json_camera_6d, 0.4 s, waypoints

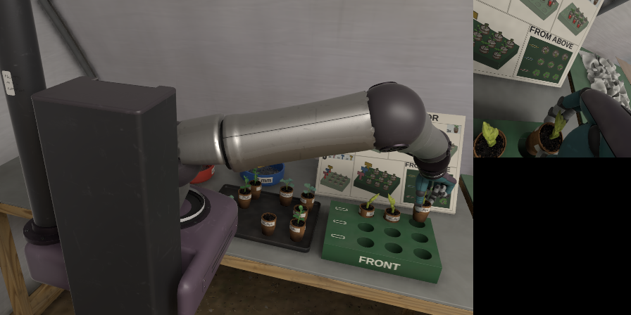R 488 121 1039, -3 90 44, 72 -29 64, 33, tips 15 22 124, 24 70 125, 6 70 125, -10 42 56, -22 42 51. Base. Camera 662, 3 -90 -44
{"arm": {"position": [0.488, 0.121, 1.039], "rotation": [-0.698, -0.335, 0.633, 0.715, -0.287, 0.637], "gripper": 0.033, "thumb": [0.015, 0.022, 0.124], "index": [0.024, 0.070, 0.125], "middle": [0.006, 0.070, 0.125], "ring": [-0.010, 0.042, 0.056], "little": [-0.022, 0.042, 0.051]}, "base": [0.000, 0.000, 0.000]}

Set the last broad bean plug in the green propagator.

{"arm": {"position": [0.486, 0.143, 1.050], "rotation": [-0.698, -0.335, 0.633, 0.715, -0.287, 0.637], "gripper": 0.019, "thumb": [0.016, 0.035, 0.122], "index": [0.023, 0.063, 0.123], "middle": [0.006, 0.064, 0.123], "ring": [-0.010, 0.042, 0.056], "little": [-0.022, 0.041, 0.051]}, "base": [0.000, 0.000, 0.000]}
